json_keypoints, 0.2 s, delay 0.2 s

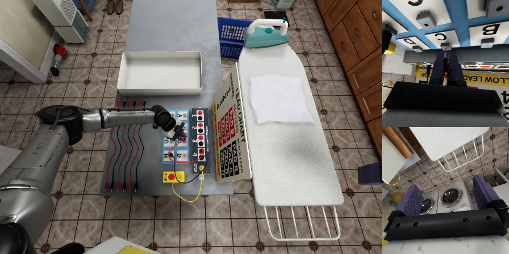R 355 -376 477, 0 0 -100, 0 -100 0, 94. L 442 134 61, -11 -54 -83, 98 -21 0, 11. Head 17 69. Camera 213 17 850, 34 11 -93, 30 -96 0
{"right": {"points": [355.2, -375.7, 596.8, 355.1, -318.6, 476.8, 355.2, -432.6, 476.7]}, "left": {"points": [455.8, 198.3, 160.6, 457.0, 130.3, 60.6, 427.0, 136.7, 60.6]}, "head": [0.301, 1.201]}

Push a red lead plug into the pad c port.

{"right": {"points": [355.3, -375.6, 596.8, 355.1, -318.5, 476.8, 355.3, -432.5, 476.7]}, "left": {"points": [455.3, 199.8, 157.6, 451.3, 132.9, 57.6, 431.8, 137.1, 57.6]}, "head": [0.303, 1.201]}
